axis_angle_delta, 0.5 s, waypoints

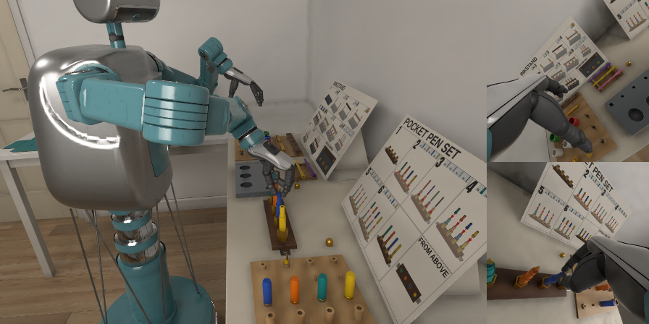R 474 -228 107, 0 0 -100, 87 -50 0, 2, tips 15 34 124, 16 57 125, 6 45 63. L 409 238 225, 0 0 -100, -100 0 0, 96, tips 15 12 123, 21 -106 124, 4 -106 125. Base. Camera 388 -909 492, 0 92 -40, 100 -3 -7

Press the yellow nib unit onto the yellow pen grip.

right position: -0.1 -0.5 3.6; gripper: 1.0; thumb: 0.0 -0.5 0.1; index: -0.1 0.8 0.0; middle: 0.0 -0.1 0.9
left position: 0.0 0.0 0.0
base: 0.0 0.0 0.0
